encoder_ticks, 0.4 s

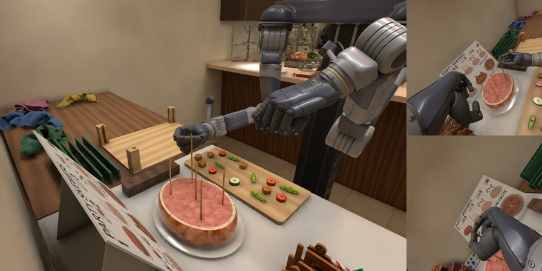R joints -35 10 39 83 103 -24 -12, 609 -98 211, 55 82 17, 83 -56 0, 0, tips 17 38 106, 19 51 108, 7 45 63, -10 43 56, -22 41 51. L joints -6 48 14 93 27 -105 -23, 559 109 283, 4 -24 -97, -81 56 -18, 14, tips 17 -27 106, 17 -68 108, 6 -44 75, -10 -40 66, -21 -39 60. Torso joints 619. Base. Camera 965 327 489, -62 -66 -43, -73 68 1
1654,2157,2489,2990,3225,1778,1916,0,17,38,106,19,51,108,7,45,63,-10,43,56,-22,41,51,1977,2593,2202,3102,2350,855,1786,14,17,-27,106,17,-68,108,6,-44,75,-10,-40,66,-21,-39,60,619,0,0,2048

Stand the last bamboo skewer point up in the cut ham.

1655,2155,2488,2987,3229,1758,1917,0,18,43,103,20,47,105,7,45,63,-10,44,56,-21,41,51,1977,2593,2202,3103,2350,855,1786,14,17,-26,106,17,-67,108,6,-44,75,-10,-40,65,-21,-39,60,619,0,0,2048
